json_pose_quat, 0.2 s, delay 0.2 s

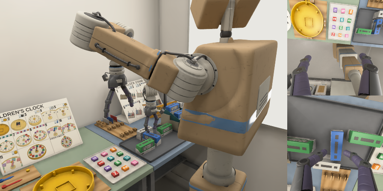R 456 -154 92, 0 -1 -100, 2 100 -1, 43, tips 0 -30 146, 0 30 146. L 368 181 338, 0 0 -100, 0 -100 0, 126, tips 0 75 146, 0 -74 147. Base. Camera -223 757 636, 60 -75 -29, -79 -62 -3
{"right": {"position": [0.456, -0.154, 0.092], "rotation": [0.000, 0.012, 1.000, -0.003], "gripper": 0.043, "thumb": [0.000, -0.030, 0.146], "index": [0.000, 0.030, 0.146]}, "left": {"position": [0.368, 0.181, 0.338], "rotation": [0.000, -1.000, 0.000, 0.001], "gripper": 0.126, "thumb": [0.000, 0.075, 0.146], "index": [0.000, -0.074, 0.147]}, "base": [0.000, 0.000, 0.000]}

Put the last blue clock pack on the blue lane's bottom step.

{"right": {"position": [0.454, -0.150, 0.073], "rotation": [0.000, 0.016, 1.000, -0.003], "gripper": 0.042, "thumb": [0.000, -0.029, 0.146], "index": [0.000, 0.029, 0.146]}}
